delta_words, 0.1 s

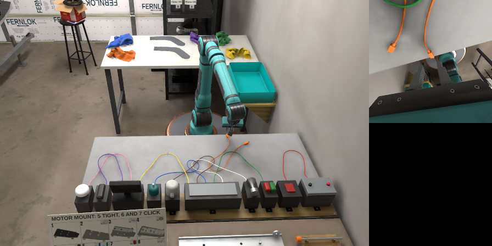R 278 1124 1275, 1 90 43, -100 0 3, 32. Camera 1209, 1 65 76, 100 -1 0

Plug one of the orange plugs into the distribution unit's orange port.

R down 2 away 16 tipaway 1
